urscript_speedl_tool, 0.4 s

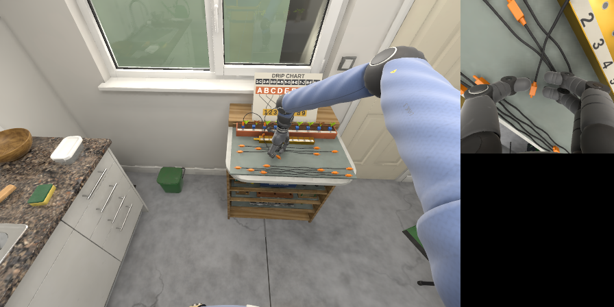R 266 845 790, 0 100 0, 70 0 71, 20, tips 0 -22 159, 15 20 160, -15 20 160. Base. Camera 1712, 0 73 68, 100 0 0

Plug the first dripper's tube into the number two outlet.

speedl(in_tool([-0.002, -0.004, -0.003, -0.02, 0.01, -0.15]), a=5)
rq_move(221)
set_thumb([0.000, 0.000, 0.000])
set_index([0.000, 0.000, 0.000])
set_middle([0.000, 0.000, 0.000])
set_base([0.000, 0.000, -0.002])
